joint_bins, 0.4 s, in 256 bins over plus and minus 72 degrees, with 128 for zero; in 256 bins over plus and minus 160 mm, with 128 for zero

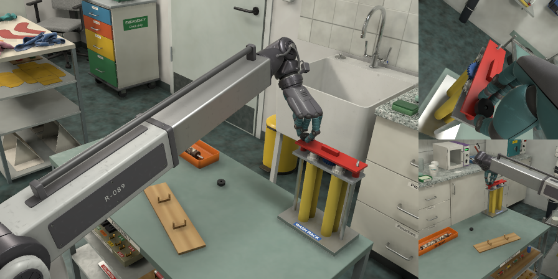R joints -25 100 330 -37 -107 97, 808 235 273, 1 0 -100, 17 -99 0, 20, tips 14 30 122, 24 64 123, 6 65 123, -8 28 64, -17 31 57. Torso joints 686. Base. Camera 147 -568 818, 37 79 -49, 91 -41 2

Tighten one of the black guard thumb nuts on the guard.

128 129 110 128 140 111 64 127 120 130 129 133 128 128 134 129 128 128 130 128 128 128 128 128 128 128
